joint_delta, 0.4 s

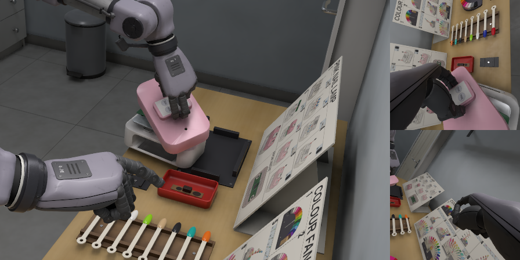R joints -34 23 127 66 -38 -53, 329 -200 293, 35 33 -88, 64 60 48, 0, tips 32 78 95, 26 110 122, 5 41 64, -11 37 59, -27 36 54. L joints -35 4 114 2 -57 -46, 220 322 164, -6 47 -88, -72 59 36, 46, tips 15 -17 125, 23 -77 125, 5 -77 126, -12 -42 56, -28 -39 51. Torso joints 700. Base. Camera 540 -684 759, -21 82 -53, 95 30 10

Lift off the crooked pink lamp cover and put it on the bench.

R500499500499499500500t500501500i500500500m500500500r500500500l500500500 L481521581515440521485t503464489i498519496m500520494r500500500l500500500 B500500500
